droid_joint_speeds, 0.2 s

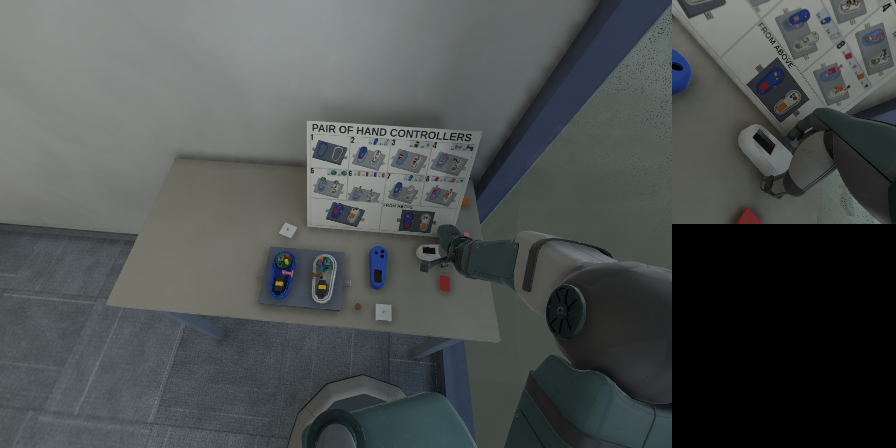R joints -63 43 111 -12 -12, 311 503 22, 12 -4 -99, 30 95 0, 37, tips 15 11 124, 15 83 125, 6 43 74. Torso joints 579. Base. Head 77 60. Camera -45 238 764, 11 48 -87, 98 -22 0

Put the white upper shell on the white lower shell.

[0.00, 0.02, 0.00, -0.02, 0.00, 0.62, 0.000, 0.000, 0.000, 0.000, 0.000, 0.000, 0.000, 0.000, 0.000, 0.000, 0.000, 0.000, 0.00, 0.00, 0.00]
